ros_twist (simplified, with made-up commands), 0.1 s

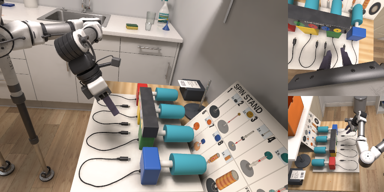R 655 -62 181, 53 1 -85, 45 -85 27, 30. Camera 756 -500 553, -2 82 -57, 99 11 13

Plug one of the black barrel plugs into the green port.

twist: {linear: {x: 0.013, y: 0.101, z: -0.196}, angular: {x: 0.77, y: 0.14, z: -0.72}}
gripper: {position: 0.030}
